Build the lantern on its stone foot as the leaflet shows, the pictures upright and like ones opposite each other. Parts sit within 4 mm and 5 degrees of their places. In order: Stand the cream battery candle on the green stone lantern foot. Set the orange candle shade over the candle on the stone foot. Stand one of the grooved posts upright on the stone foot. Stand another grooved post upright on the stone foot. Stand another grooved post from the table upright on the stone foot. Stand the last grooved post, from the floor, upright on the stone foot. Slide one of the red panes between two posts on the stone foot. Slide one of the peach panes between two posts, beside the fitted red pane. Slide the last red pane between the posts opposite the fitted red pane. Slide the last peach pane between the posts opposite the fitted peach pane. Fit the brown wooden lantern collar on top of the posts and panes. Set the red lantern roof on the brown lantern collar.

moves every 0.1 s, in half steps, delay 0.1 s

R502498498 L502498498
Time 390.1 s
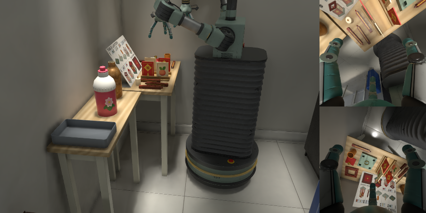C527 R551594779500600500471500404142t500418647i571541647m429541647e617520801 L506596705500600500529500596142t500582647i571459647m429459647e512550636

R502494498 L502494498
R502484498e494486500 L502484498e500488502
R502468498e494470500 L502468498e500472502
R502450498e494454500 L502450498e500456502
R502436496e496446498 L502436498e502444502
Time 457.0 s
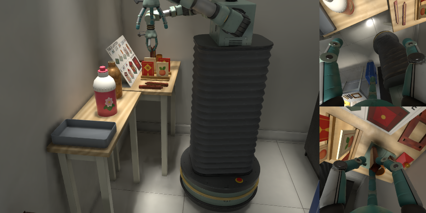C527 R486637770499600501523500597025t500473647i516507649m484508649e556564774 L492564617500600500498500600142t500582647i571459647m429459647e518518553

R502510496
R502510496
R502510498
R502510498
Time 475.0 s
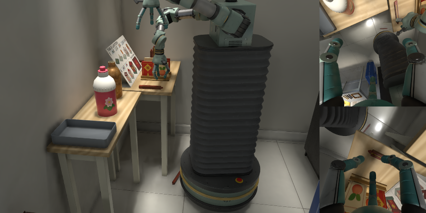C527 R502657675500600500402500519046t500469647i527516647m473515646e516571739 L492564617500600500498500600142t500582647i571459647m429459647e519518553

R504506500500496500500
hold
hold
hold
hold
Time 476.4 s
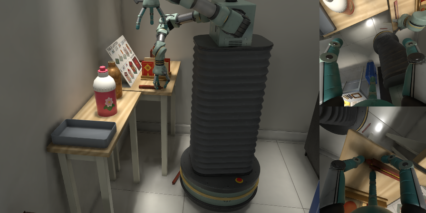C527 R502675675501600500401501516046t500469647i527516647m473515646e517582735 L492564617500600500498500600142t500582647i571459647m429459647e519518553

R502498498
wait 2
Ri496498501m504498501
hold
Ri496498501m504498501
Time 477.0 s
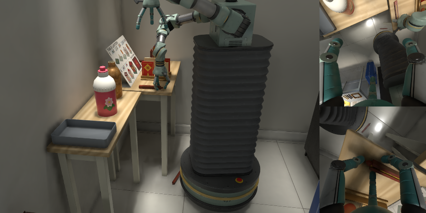C527 R502676675500600500401500516045t500469647i527515647m474515647e517583735 L492564617500600500498500600142t500582647i571459647m429459647e519518553

Ri496498501m504498501
Ri496497501m504498501
Ri496497501m504497501
Ri496497501m504497501
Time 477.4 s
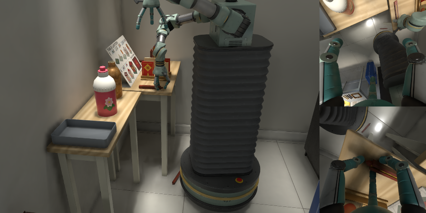C527 R502675675500600500401500516038t500469647i522513649m478513648e517583735 L493564617500600500498500600142t500582647i571459647m429459647e519518553

Ri496498501m504497501
Ri496498501m505497500
Ri495497500m506497499
Ri495497499m507496498
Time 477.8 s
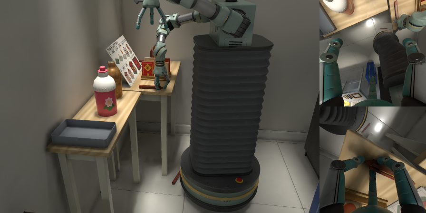C527 R502675675500600500401500516032t500469647i518511650m483510649e517583735 L493564617500600500498500600142t500582647i571459647m429459647e519518553

Rm508496497
hold
Ri496499499
R504488500m506499498
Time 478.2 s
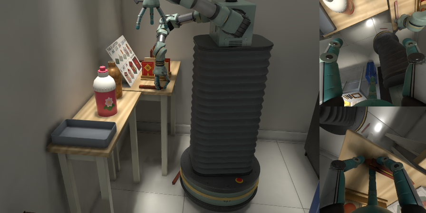C527 R502675675500600500401500516028t500469647i518509650m486507649e517583735 L492564617500600500498500600142t500582647i571459647m429459647e519518553

R504470500
R502436500i495499499
R502396500
R502364500
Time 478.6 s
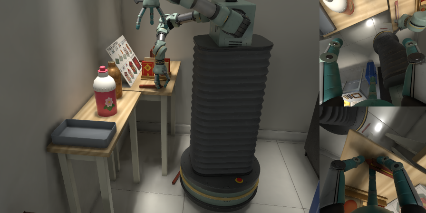C527 R502669675500600500401500516028t500469647i519509651m487507648e517577737 L492564617500600500498500600142t500582647i571459647m429459647e519518553

R502344498
R502336498500508500500
R504332498500520498500
R504334500500540498500
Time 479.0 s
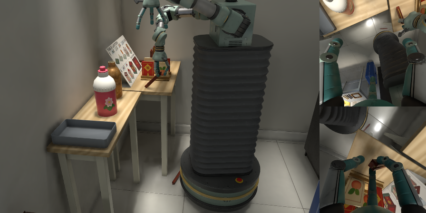C527 R502645675499600500402499518028t500469647i519509651m487507648e517560741 L493564617500600500498500600142t500582647i571459647m429459647e519518553

R504334504500560498500
R505348518500578500500
R508368540500592500500
R512400567500600500500
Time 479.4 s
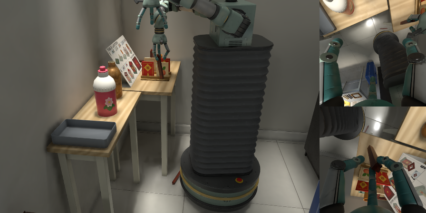C527 R502619677500600500413500550028t500469647i519509651m487506648e521547745 L492564617500600500498500600142t500582647i571459647m429459647e519518553

R515428589500604498500
R516452603500604498500
R516464611502604498500
R516472615502602500500
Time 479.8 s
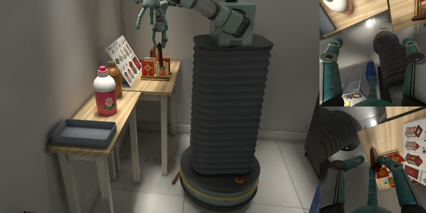C527 R504607689500600499449501586028t500469647i519509651m487506648e530545755 L493564617500600500498500600142t500582647i571459647m429459647e519518553

R515474617502602500500
R517474617500602500500
R517474617500604500500
R517474617502604500500
